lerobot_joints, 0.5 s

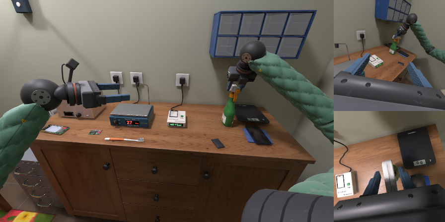R joints -42 71 74 121 -114 105 48, 475 -772 209, 35 -35 -87, -70 -71 1, 46. L joints 59 12 -45 115 -93 54 -14, 606 -243 281, -11 -98 -16, -99 12 -3, 97. Torso joints 465. Camera 129 -63 471, 68 -55 -48, -63 -78 0
{"right_j1.pos": -41.7, "right_j2.pos": 70.9, "right_j3.pos": 73.8, "right_j4.pos": 120.9, "right_j5.pos": -113.7, "right_j6.pos": 105.3, "right_j7.pos": 48.1, "right_grip.pos": 42, "left_j1.pos": 59.0, "left_j2.pos": 11.9, "left_j3.pos": -45.2, "left_j4.pos": 115.0, "left_j5.pos": -92.5, "left_j6.pos": 53.9, "left_j7.pos": -14.1, "left_grip.pos": 88, "t1.pos": 465.0}

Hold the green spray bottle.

{"right_j1.pos": -41.7, "right_j2.pos": 70.9, "right_j3.pos": 73.5, "right_j4.pos": 120.8, "right_j5.pos": -113.8, "right_j6.pos": 105.1, "right_j7.pos": 48.1, "right_grip.pos": 6, "left_j1.pos": 59.0, "left_j2.pos": 11.9, "left_j3.pos": -45.2, "left_j4.pos": 115.0, "left_j5.pos": -92.5, "left_j6.pos": 53.9, "left_j7.pos": -14.1, "left_grip.pos": 88, "t1.pos": 465.0}
